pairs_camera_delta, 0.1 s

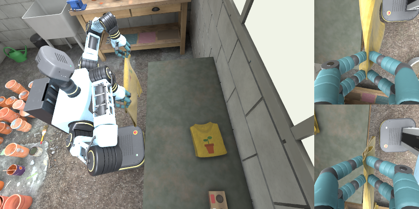R -165 -6 769, 23 48 85, -97 19 15, 0, tips 19 -10 129, 19 6 127, -19 8 128, -19 -8 128. L -198 -315 952, 23 48 85, -97 19 15, 0, tips 19 10 129, 19 -6 128, -19 -8 128, -19 8 129. Base. Camera 1805, -11 -50 -86

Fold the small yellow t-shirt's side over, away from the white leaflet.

R: position x=+1 y=+5 z=+7 rotation rx=-0.2 ry=-0.9 rz=+0.5 thumb thumb_x=+0 thumb_y=+24 thumb_z=-14 index index_x=+0 index_y=-31 index_z=-23 middle middle_x=+0 middle_y=-34 middle_z=-25 ring ring_x=+0 ring_y=+33 ring_z=-25 | L: position x=+2 y=+7 z=+8 rotation rx=-0.2 ry=-0.9 rz=+0.5 thumb thumb_x=+0 thumb_y=-24 thumb_z=-14 index index_x=+0 index_y=+31 index_z=-24 middle middle_x=+0 middle_y=+34 middle_z=-26 ring ring_x=+0 ring_y=-34 ring_z=-26
